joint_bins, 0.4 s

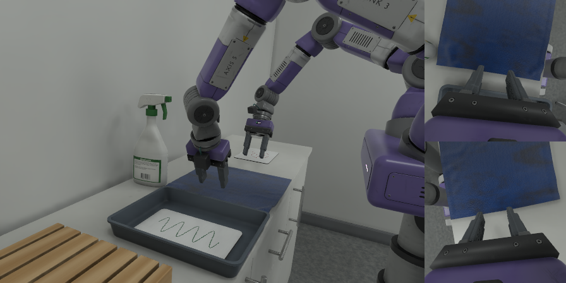R joints 17 54 -7 89 19 42 55, 485 -220 70, -1 47 -88, 100 0 -1, 50. L joints 0 56 -14 94 35 36 54, 493 111 72, 1 -47 -88, -100 -1 -1, 50. Torso joints 317. Camera 214 767 338, 39 -89 -23, -91 -42 7

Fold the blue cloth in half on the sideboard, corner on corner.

124 154 131 108 131 120 132 26 130 154 132 106 131 124 129 28 128
